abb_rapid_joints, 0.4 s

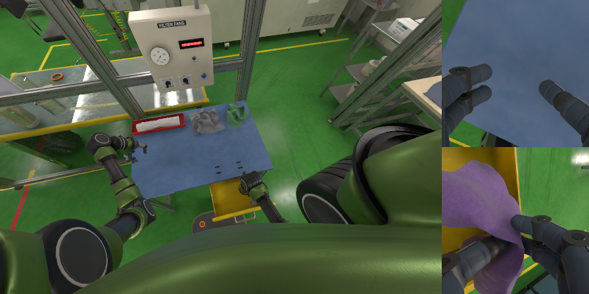R joints -13 -34 117 4 -82 102, 235 -259 830, 0 -59 -81, 0 -81 59, 0, tips 0 -9 142, 12 4 144, -12 4 145. L joints 24 14 90 40 -96 104, 547 347 933, 0 0 -100, 50 -86 0, 45, tips 0 32 145, 12 -30 147, -12 -31 147. Torso joints 722. Base. Camera 95 -14 1709, 45 -11 -88, -23 -97 0
T_ROB_R: MoveAbsJ [-12.8,-33.7,116.8,4.2,-82.2,102.3], vmax, fine, tool0;
T_ROB_R: g_MoveTo 0.0;
T_ROB_R: Set_thumb [0.0,-9.0,142.4];
T_ROB_R: Set_index [11.5,4.3,144.1];
T_ROB_R: Set_middle [-11.5,3.7,145.0];
T_ROB_L: MoveAbsJ [23.6,13.9,90.3,40.2,-96.4,104.0], vmax, fine, tool0;
T_ROB_L: g_MoveTo 45.3;
T_ROB_L: Set_thumb [0.0,31.9,145.2];
T_ROB_L: Set_index [11.5,-30.5,146.8];
T_ROB_L: Set_middle [-11.5,-30.5,146.7];
Set_torso [722.0];
Set_base [0.0,0.0,0.0];

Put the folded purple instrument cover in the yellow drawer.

T_ROB_R: MoveAbsJ [-15.2,-32.8,113.2,4.1,-79.4,104.5], vmax, fine, tool0;
T_ROB_R: Set_thumb [0.0,9.8,132.2];
T_ROB_R: Set_index [11.5,-10.0,136.6];
T_ROB_R: Set_middle [-11.5,-13.0,135.6];
T_ROB_L: g_MoveTo 45.4;
T_ROB_L: Set_thumb [0.0,32.0,145.2];
T_ROB_L: Set_index [11.5,-30.6,146.8];
T_ROB_L: Set_middle [-11.5,-30.3,146.6];
Set_base [-0.1,-0.1,0.0];
